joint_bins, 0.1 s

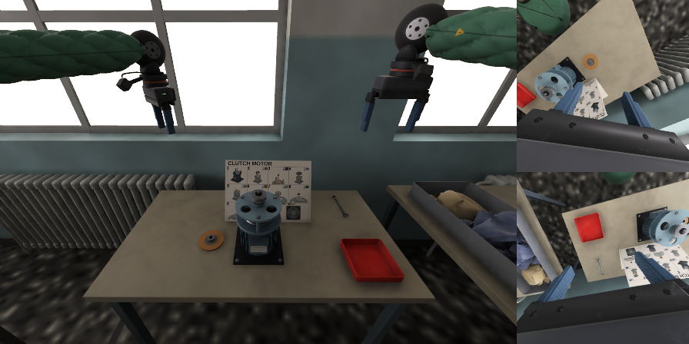R joints 133 60 -111 110 -65 99 -131, 663 -344 541, 0 0 -100, 0 100 0, 110. L joints 126 50 -110 100 113 -94 0, 761 296 508, 0 0 -100, 73 68 0, 70. Torso joints 677. Base. Head 0 30. Camera 153 0 701, 86 0 -51, 0 -100 0

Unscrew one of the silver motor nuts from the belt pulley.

128 128 128 128 128 128 128 255 123 123 132 132 126 131 102 70 127 128 128 128 128 128
